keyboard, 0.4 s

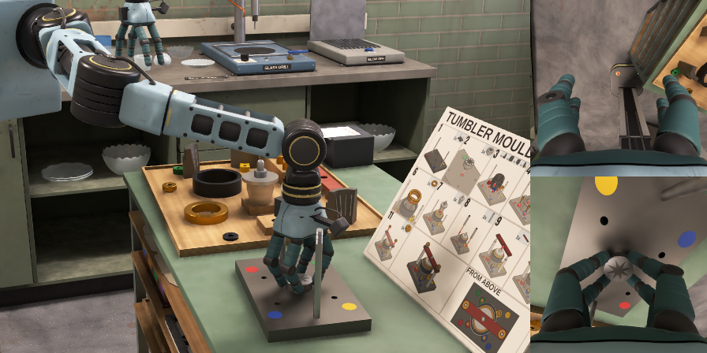R 59 540 1081, 0 100 0, -73 0 -69, 22, tips 19 -19 130, 19 20 131, -19 19 131, -19 -19 131. L -309 329 1873, 0 100 0, 68 0 -73, 112, tips 19 66 131, 19 -66 131, -19 -66 131, -19 66 131. Base. Camera 576, 0 32 95, 100 -1 0

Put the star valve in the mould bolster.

R> a1 r83 w2 z17 thumb -1 -11 1 index 0 12 1 middle 0 13 1 ring 0 -12 1
